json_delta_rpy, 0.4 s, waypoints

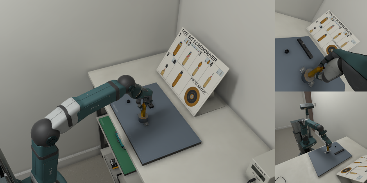R 586 60 113, 0 0 -100, 100 9 0, 8, tips 13 31 125, 17 63 125, 6 45 70. Camera 4 -702 1068, 43 60 -67, 82 -57 1

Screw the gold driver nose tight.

{"arm": {"position": {"x": -0.1, "y": 0.0, "z": -0.4}, "rotation": {"roll": -0.1, "pitch": 0.0, "yaw": -0.1}, "grip": 0.15, "thumb": {"thumb_x": 3.7, "thumb_y": -4.4, "thumb_z": -1.0}, "index": {"index_x": -3.0, "index_y": 5.6, "index_z": -0.2}, "middle": {"middle_x": 0.0, "middle_y": -0.1, "middle_z": -0.8}}}
